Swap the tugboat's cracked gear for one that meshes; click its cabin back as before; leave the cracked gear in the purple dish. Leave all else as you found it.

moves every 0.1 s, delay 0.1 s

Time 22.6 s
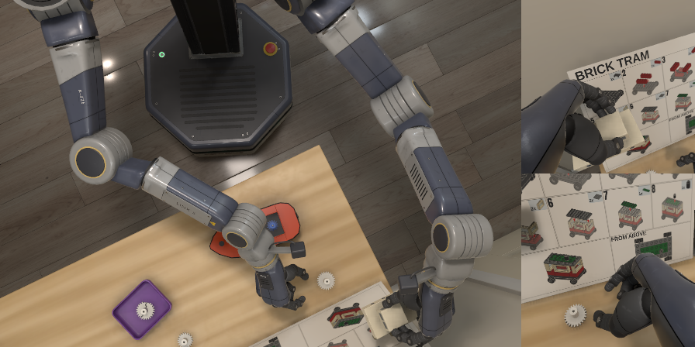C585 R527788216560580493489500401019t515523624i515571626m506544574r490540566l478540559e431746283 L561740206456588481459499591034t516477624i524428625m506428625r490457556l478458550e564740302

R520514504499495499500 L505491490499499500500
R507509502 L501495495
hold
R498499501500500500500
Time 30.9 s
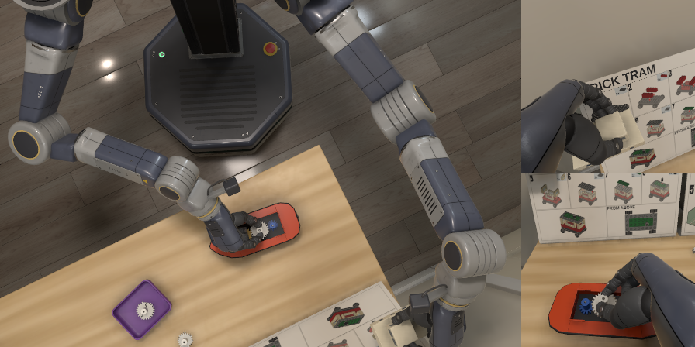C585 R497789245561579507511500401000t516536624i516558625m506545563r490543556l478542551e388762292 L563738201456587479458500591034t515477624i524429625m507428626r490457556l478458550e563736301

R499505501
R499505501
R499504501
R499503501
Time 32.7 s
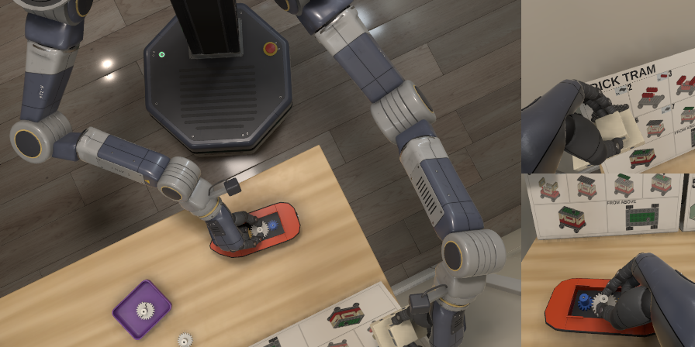C585 R498792246561579507511500401004t515534624i516560625m506545563r490543556l478542551e388763293 L563738201456587479458500591034t515477624i524429625m507428626r490457556l478458550e563736301

R499488501t500492500i499508500m500500502r500499502l500499501
R499484501t500490500i500509500m500501504r500498506l500500503
R499482501i499507500m500500505r500498506l500499504
R499488501m500498507r500498504l501498506
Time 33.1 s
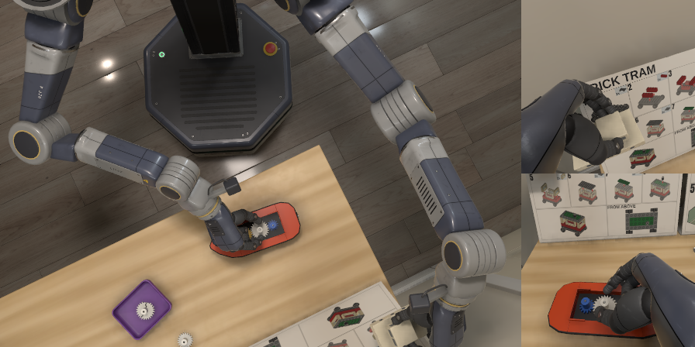C585 R497787246561579507511499401016t516526624i516569625m506545566r490541559l478541553e388761291 L563738201456587479458500591034t515477624i524429625m507428626r490457556l478458550e563736301

R500495501m500497505r500500504
Rt500499500m500498504l500500502
Rm500500502r500501503l500500502
Rm500501502r500500502
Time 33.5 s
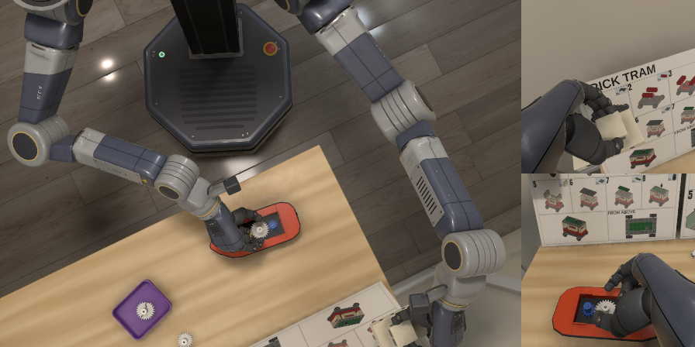C585 R498785246561579507511500401019t515523624i515571626m506543572r490541565l478540558e389760291 L563738201456587479458500591034t515477624i524429625m507428626r490457556l478458550e563736301

hold
hold
R498499500m500500501
hold
hold
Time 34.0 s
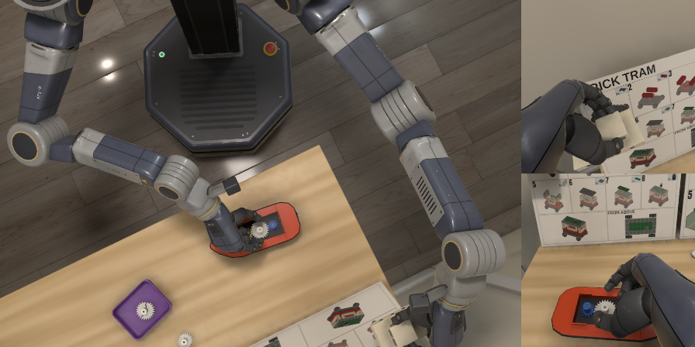C585 R497784245561579507511500401019t515523624i515571626m506543574r490540566l478540559e388760291 L563738201456587479458500591034t515477624i524429625m507428626r490457556l478458550e563736301

hold
R498494502t500491500i500508500e498495498 L488505508500500498500
R496489502t500486500i500513500e497493497 L476511515500501497500
R492485501500501500500e495494497 L466515522500501497500
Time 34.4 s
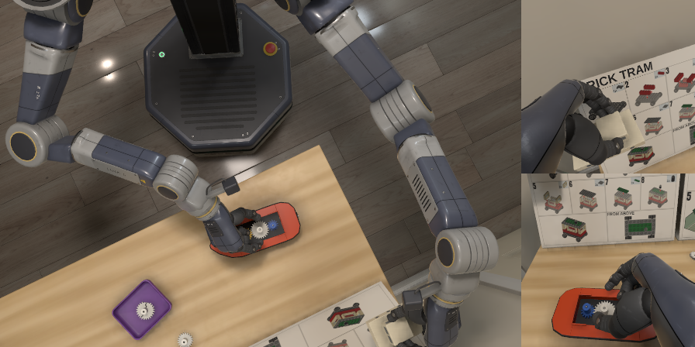C585 R496782246561579507511500401034t515513624i515580626m506543574r490540566l478540559e388759290 L556741205458589480458501591034t515477624i524429625m507428626r490457556l478458550e563741302

R488483500500502500500e492495499 L460517526499501497500
R485482500500502499500e490494500 L456519527500502497500
R483484500500502499500i500501500e488494502 L456519527500502497500
R482487500500502500500e488495503 L456518528500501497500
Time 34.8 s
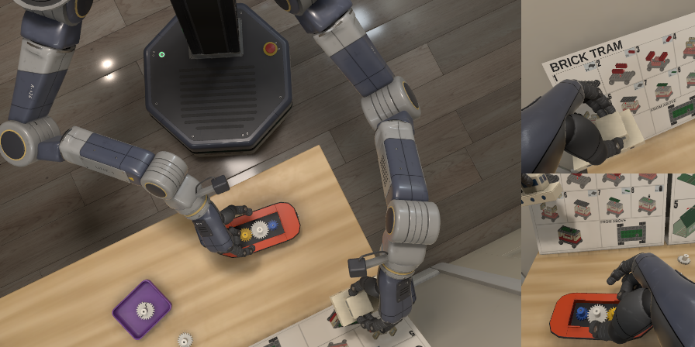C585 R491775245562578505508499400040t515509624i515584626m506543574r490540566l478540559e383757291 L540749215462590479460504591034t515477624i524429625m507428626r490457556l478458550e560755308

R482487500500502500500e488495503 L456518528500501497500
R481488500500502500500 L456518528500502497500e491521510
R481488500500502500500 L457519527500502498500e490520510
R481488500500502500500 L457520527500502498500e487519510
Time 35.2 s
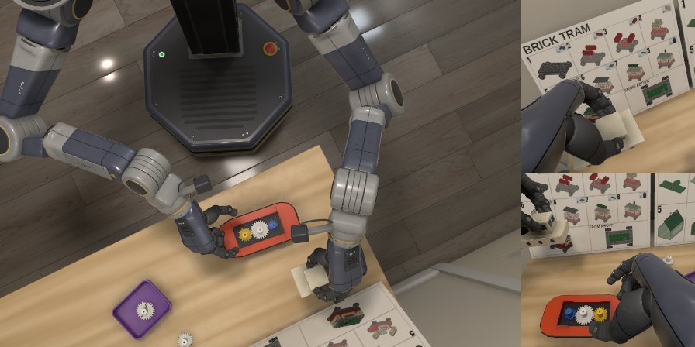C585 R483770245562578503505499400040t515509624i515584626m506543574r490540566l478540559e378755292 L521757227465591479461506592034t515477624i524429625m507428626r490457556l478458550e556765313

R481489500500502500500 L457521527500502497500e485519509
R481489500500502500500 L458522527500501497500e484519509
R481489500500503500500 L460524526500501497500e484519510
R481489501 L462528524499502497500e484519513
